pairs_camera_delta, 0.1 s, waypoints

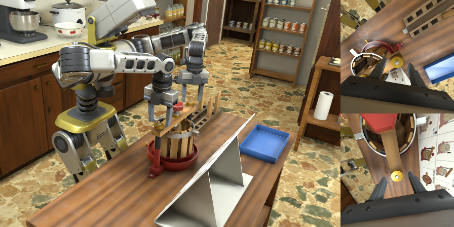R -38 24 1177, -7 90 43, 88 26 -40, 58. L 87 -62 1375, -7 90 44, 96 -5 26, 58. Base. Camera 764, 7 -90 -44

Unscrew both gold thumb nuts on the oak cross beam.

R: position x=-1 y=+6 z=+3 rotation rx=+0.1 ry=+0.5 rz=-0.1 | L: position x=-1 y=+6 z=+3 rotation rx=-0.1 ry=-0.2 rz=-0.2 | base forward=+0 left=+0 turn_left=+0.0
